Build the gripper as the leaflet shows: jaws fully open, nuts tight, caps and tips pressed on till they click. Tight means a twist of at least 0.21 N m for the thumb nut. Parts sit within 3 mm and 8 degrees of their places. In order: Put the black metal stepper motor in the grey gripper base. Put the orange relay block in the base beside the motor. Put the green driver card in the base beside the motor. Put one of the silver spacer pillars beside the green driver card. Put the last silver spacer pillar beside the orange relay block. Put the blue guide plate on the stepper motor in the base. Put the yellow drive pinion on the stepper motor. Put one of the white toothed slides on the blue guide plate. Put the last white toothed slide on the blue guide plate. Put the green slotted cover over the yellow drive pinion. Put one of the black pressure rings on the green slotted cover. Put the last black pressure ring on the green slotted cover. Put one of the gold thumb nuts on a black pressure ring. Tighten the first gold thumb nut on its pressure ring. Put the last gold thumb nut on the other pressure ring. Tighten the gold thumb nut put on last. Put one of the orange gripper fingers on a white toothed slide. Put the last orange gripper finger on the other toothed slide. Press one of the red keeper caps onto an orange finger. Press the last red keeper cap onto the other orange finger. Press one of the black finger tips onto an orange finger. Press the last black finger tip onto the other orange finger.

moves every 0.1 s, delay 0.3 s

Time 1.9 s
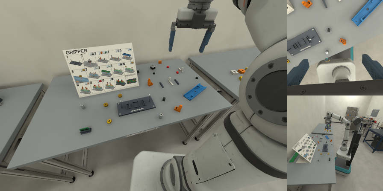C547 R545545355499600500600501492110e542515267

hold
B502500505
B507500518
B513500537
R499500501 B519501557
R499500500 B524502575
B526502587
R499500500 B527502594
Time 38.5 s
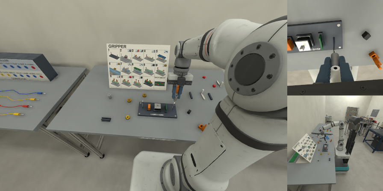C547 R545603342497594466600501492016e543516275

R500504500
R500505500
R500510500
R500514500
R500510500
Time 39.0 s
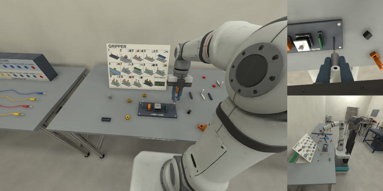C547 R545605341496594466600501492016e543516275

hold
hold
R500500500
R500502500
R500509500
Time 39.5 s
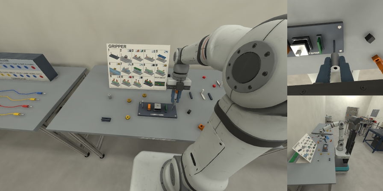C547 R545610341497594466600501492016e543516277

R500517500
R500522500
R500522500
R500522500
R500520500
R500514500
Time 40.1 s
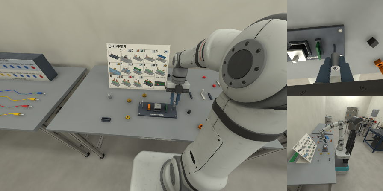C547 R545617341496594466600501491016e543517281

R500507500
hold
R500500500
hold
hold
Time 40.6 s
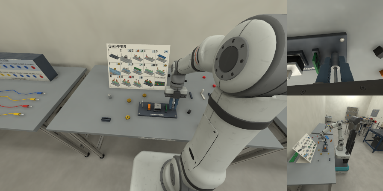C547 R545625341497594466600501491016e543517284

R500500500500500500510
R500500500500500500509
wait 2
R500493500
R500481500
R499468500501500500514
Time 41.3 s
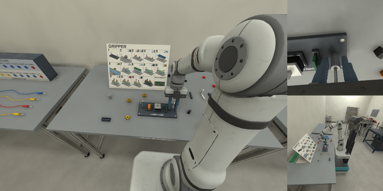C547 R545625341497594466600501491025e543517284

R497459500
R487458503501500500500
R472465507502500500500
R459480511504500500500
R451496513505500500500
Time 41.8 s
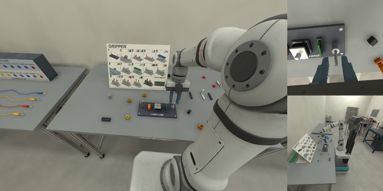C547 R543608342496595468600501491025e542516276

R448507514505500500500
R447511514505500500500
R447511514505500500500
R447511514505500500500
R447512514506500501500
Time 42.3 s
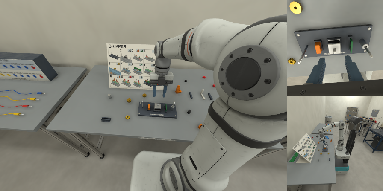C547 R516606350498597476600500492039e539516278

R447512514506500501500
R447511514506500500500
R446512515506500500500
R446512514506500501500
R447512514506500501500
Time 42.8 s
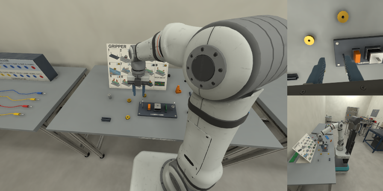C547 R491611356499599485600500492039e530519288

R448511514506500500500
R449511513505500500500
R453511512504500500500
R459509511504500501500
R466508509503500501500
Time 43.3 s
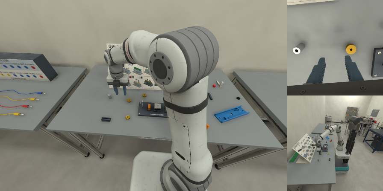C547 R463616364500600495600500492039e515525297

R473506507503500501500
R482504505
R492501502
hold
hold
